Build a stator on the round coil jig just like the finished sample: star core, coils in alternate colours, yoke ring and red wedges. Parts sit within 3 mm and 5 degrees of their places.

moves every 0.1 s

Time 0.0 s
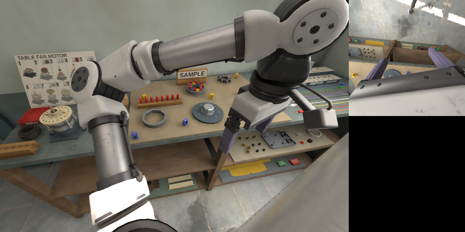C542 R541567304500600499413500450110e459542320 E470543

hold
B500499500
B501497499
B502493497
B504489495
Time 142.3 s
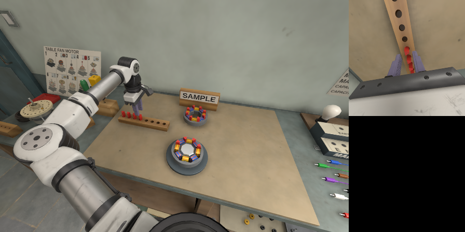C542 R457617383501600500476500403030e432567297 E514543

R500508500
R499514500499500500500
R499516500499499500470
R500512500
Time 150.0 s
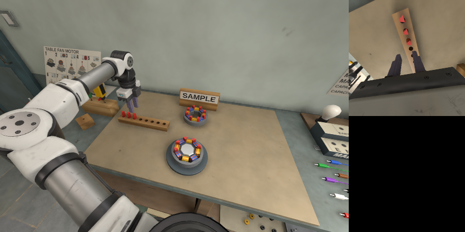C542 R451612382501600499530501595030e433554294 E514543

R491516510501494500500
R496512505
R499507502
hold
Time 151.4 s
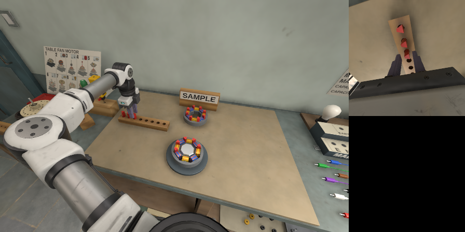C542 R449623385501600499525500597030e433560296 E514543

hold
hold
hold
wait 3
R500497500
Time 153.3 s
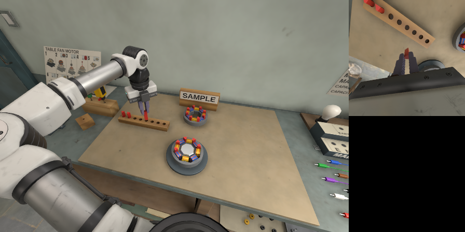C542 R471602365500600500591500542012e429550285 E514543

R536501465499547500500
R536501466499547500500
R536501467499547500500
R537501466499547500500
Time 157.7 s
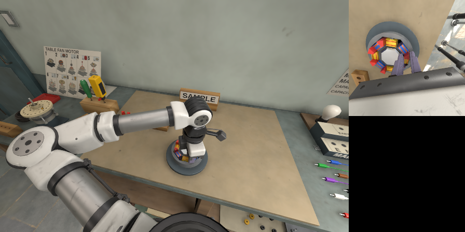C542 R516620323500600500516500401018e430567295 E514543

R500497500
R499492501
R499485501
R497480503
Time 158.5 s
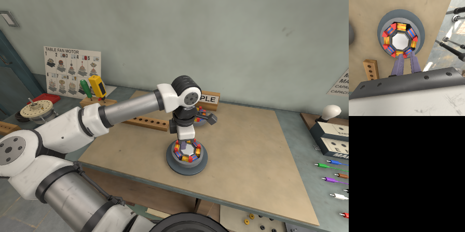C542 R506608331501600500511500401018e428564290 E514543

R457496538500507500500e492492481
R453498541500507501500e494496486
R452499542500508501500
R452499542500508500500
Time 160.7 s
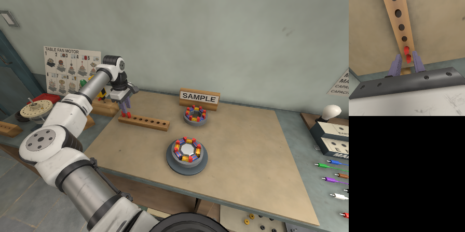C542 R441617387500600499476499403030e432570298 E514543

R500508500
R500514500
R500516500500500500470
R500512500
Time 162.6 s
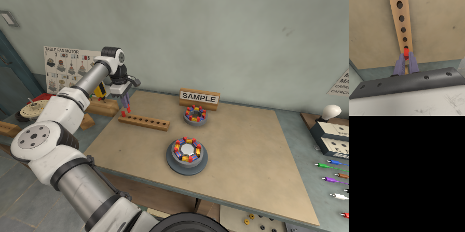C542 R445607384500600500489500401012e431565296 E514543

R530485471500465499500e491481480
R536492466499459499500e491478476
R538497463499455499500
R538500463500453499500
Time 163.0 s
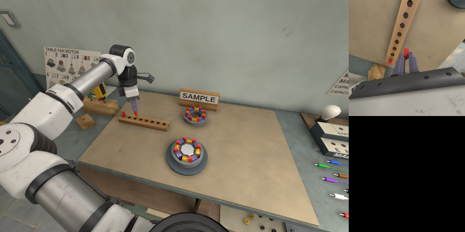C542 R459603371500600500545500411012e428557287 E514543

R536501465500452499500
R535502466500452498500e496491485
R535502466500453498500e497492487
R535501467500453499500e500486488
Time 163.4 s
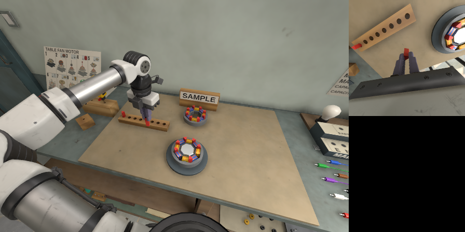C542 R474603356500600501592500461012e426553280 E514543

R536500466499452499500e503480489
R537501465499452499500e502488494
R538502464499453499500e500501500
R538503464499454499500e500506505
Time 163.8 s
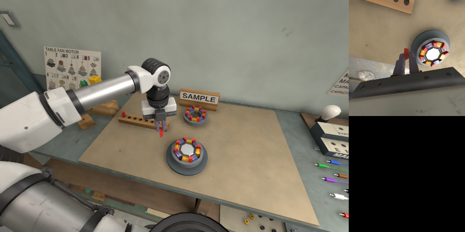C542 R490603342500600501595500530012e427548277 E514543

R537505464500457500500e502501506
R535507466500462500500e503501509
R528510473499472499500e502507511
R520512481499481499500e502506510
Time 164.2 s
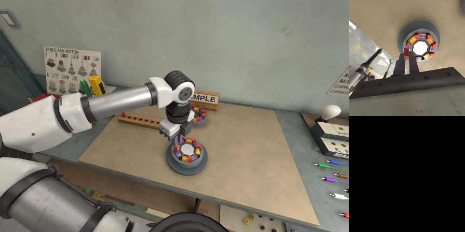C542 R504606328500600500566500575012e427549281 E514543

R511510490500490499500
R505507495500496500500
R502504498
hold
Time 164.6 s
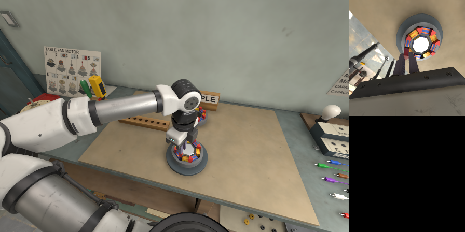C542 R507609325500600500559500581012e428549282 E514543

hold
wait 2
R500502500
R500504500
R501506500
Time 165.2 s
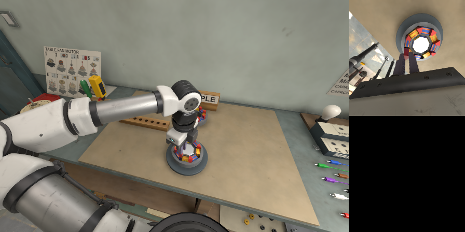C542 R507610325500600500559500581012e428550282 E514543

R501507500
R500509500
R499511500
R500513500
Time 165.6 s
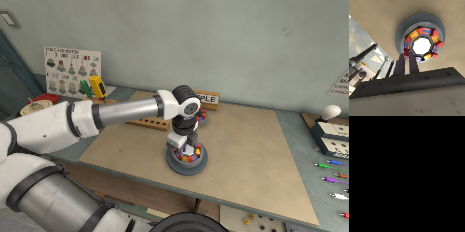C542 R507614325500600500559500581012e428551283 E514543

R500514500
R500514500
R500512500
R500508500
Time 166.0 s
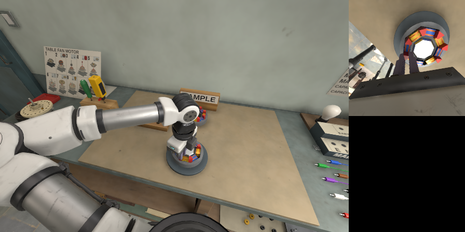C542 R507619325500600500559500581012e428553284 E514543

R500504500
hold
R500501500
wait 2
R500501500500500500510
R500501500500500500506
hold
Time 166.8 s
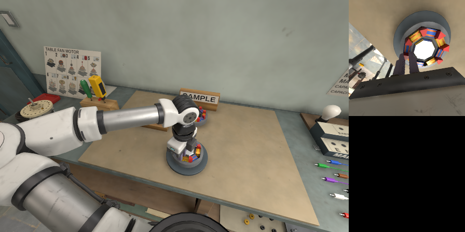C542 R507620325500600500559500581012e428553284 E514543

hold
hold
hold
R500498500
R500495500
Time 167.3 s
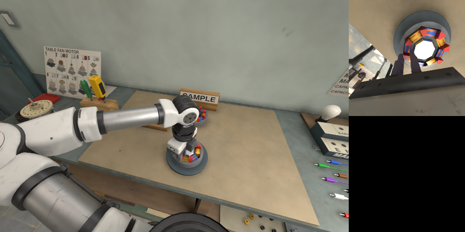C542 R508620325500600500559500581018e428553284 E514543

R500489500
R499483501
R495479504500499500500
R489479510500498500500
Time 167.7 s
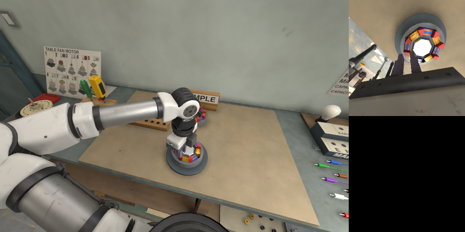C542 R507614325500600500558500581018e428551282 E514543

R480482518500497500512
R470488527500496500500e494505490
R461493535500495500500e493509491
R456496539500494500500
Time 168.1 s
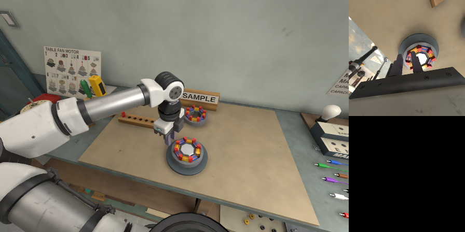C542 R494608336500600500554500584029e425552278 E514543

R453498541500493500500
R452499542501493501500
R453499543501493501500
R453500543500492500500
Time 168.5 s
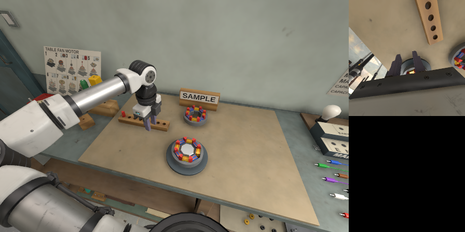C542 R474607354500600500545500589030e425554278 E514543

R452500542500492500500
R452499542501492501500
R453500542501493501500
R453501542501493501500
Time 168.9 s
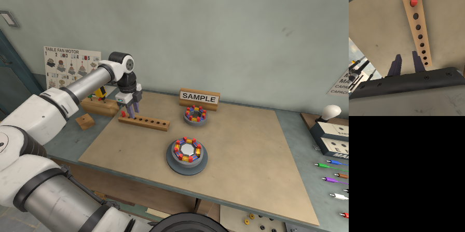C542 R454608371501600499534501594030e427556286 E514543

R456505540501494501500
R460510536501495501500
R469515529501496501500
R478517521501497501500
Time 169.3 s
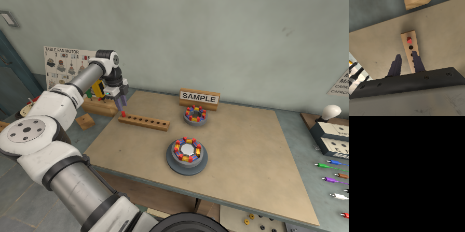C542 R437612385501600499526501596030e432560296 E514543

R488516513
R495512506501499501500
R498507502
hold
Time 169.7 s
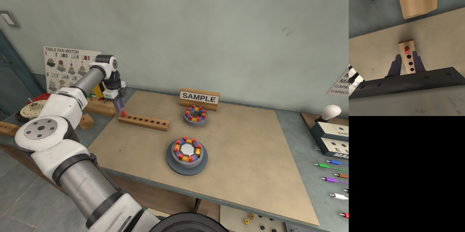C542 R434617389500600499525501597030e434563299 E514543

hold
hold
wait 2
R501503501
R501508501
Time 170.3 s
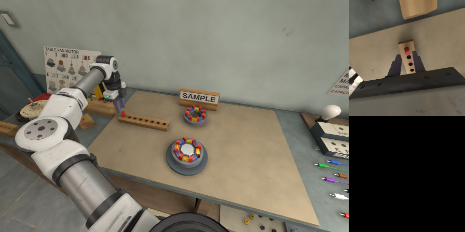C542 R434618389500600500525500597030e434563299 E514543

R500514500
R500517500500500499470
R500512500
R500506500
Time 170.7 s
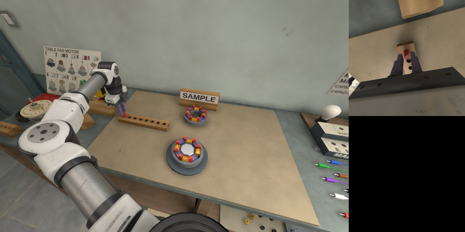C542 R434624389501600500525500597013e433566299 E514543

hold
hold
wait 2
R500497500
R500492500
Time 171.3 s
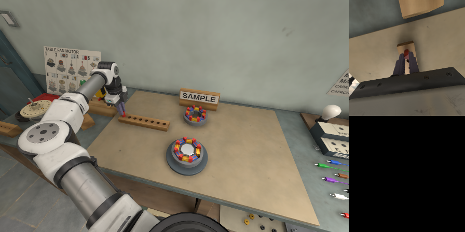C542 R434624389501600500525500597012e433566299 E514543

R500483500
R501476500
R503471498500502500500
R507470495499505500500
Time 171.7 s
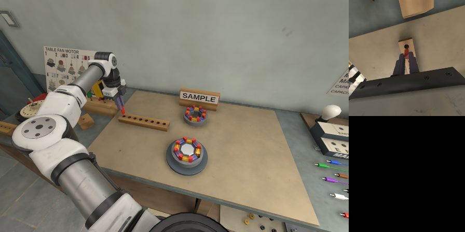C542 R434614389501600500526500597012e434561299 E514543

R516473489499510500500
R526477482500516500500e493490486
R537484474500522500500e489493480
R545490468499526500500e489494479
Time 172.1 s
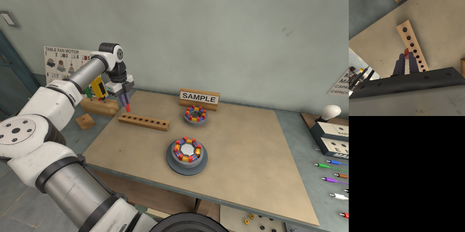C542 R447604380500600500551500586012e431557293 E514543

R550496465499530500500e490497481
R553499463499534500500
R554501463499536500500
R554501463499537500500
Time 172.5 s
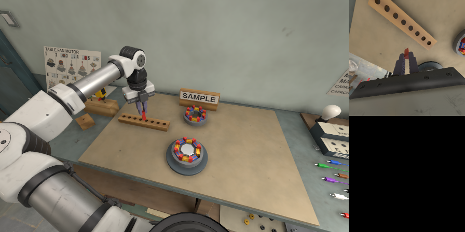C542 R469602365499600500586501551012e428555286 E514543

R554502463499537499500
R555501462499537499500
R555501462499537499500
R554501463499536499500
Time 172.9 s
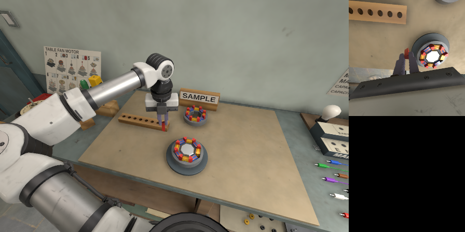C542 R492602349500600500600500499012e428556286 E514543

R554502463499535499500
R553502463499533500500e512507524
R550505465499529500500e514504525
R545508469499524499500e516503525
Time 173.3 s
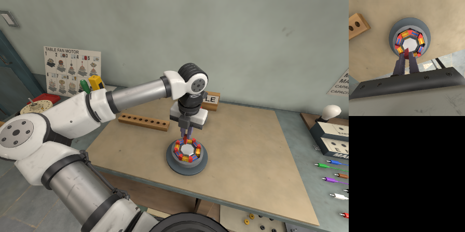C542 R514604334499600500589501455012e432557295 E514543

R535510476500518499500
R525512483500512499500
R514511491
R507508496499502499500
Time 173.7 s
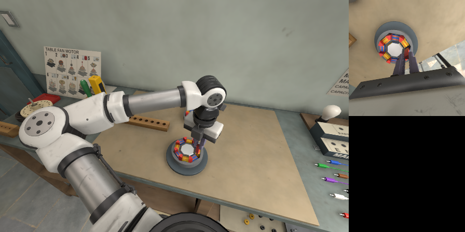C542 R523608328500600500582500442012e437559302 E514543

hold
R501501500500500500500
hold
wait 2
R499501500
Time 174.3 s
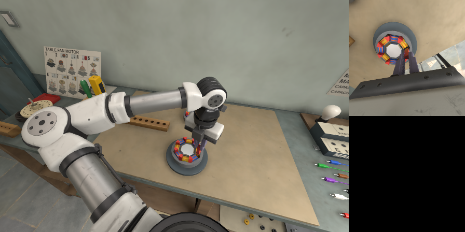C542 R524609328500600500581500442012e437559303 E514543

R499503500
R500506499
R500508499
R500510500
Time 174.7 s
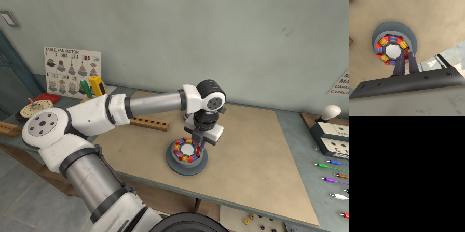C542 R523611327500600500581500442012e437560302 E514543

R499511501
R500513500
R500515500
R500514500
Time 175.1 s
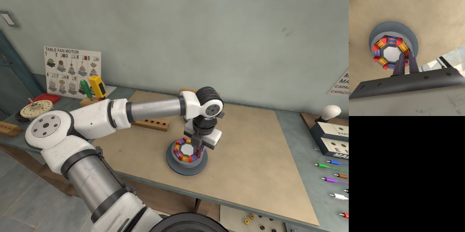C542 R523616327500600500581500442012e437563303 E514543

R500511500
R500508500
R500505500
hold
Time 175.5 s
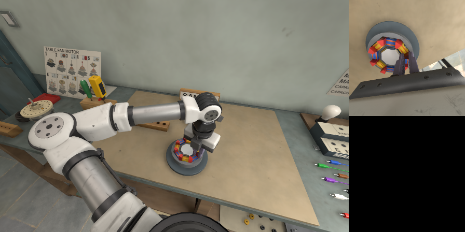C542 R523621327500600500581500442012e437564303 E514543

hold
R500501500500500500510
R500501500500500500506
hold
hold
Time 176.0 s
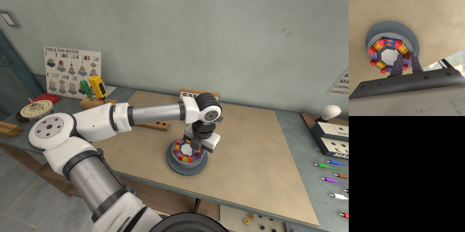C542 R523621327500600500581500442017e437564303 E514543

R500498500
R500494500
R500487500
R500479500
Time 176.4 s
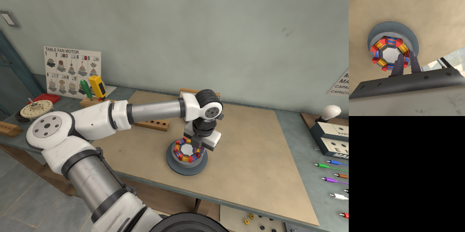C542 R523617327500600500581500442018e437563303 E514543

R500470500
R499462501
R497460502500500500522
R495463504
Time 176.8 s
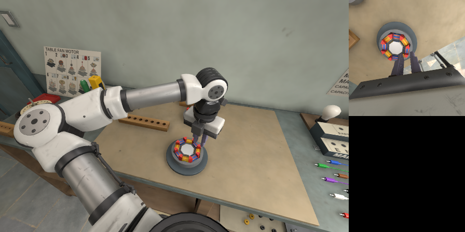C542 R522601328500600500581500442018e437556301 E514543

R494473505
R493486506
R492496506
R494501505
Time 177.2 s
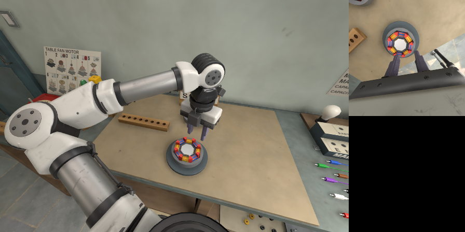C542 R520595330501600500581500442040e437554299 E514543

R496502503
hold
hold
hold
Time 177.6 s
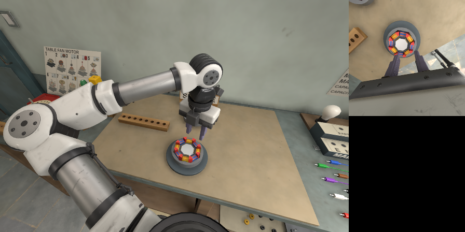C542 R519596331500600500581500442040e436554299 E514543

hold
hold
hold
hold
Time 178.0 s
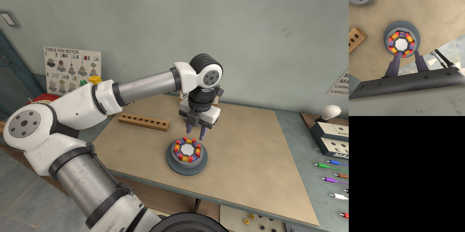C542 R519596331500600500581500442040e436554299 E514543

hold
hold
hold
hold
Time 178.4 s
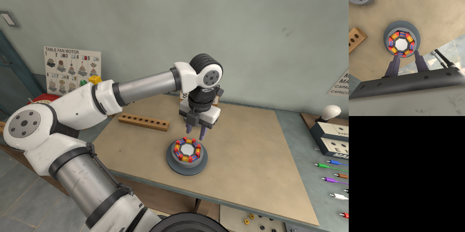C542 R519596331500600500581500442040e436554299 E514543

done
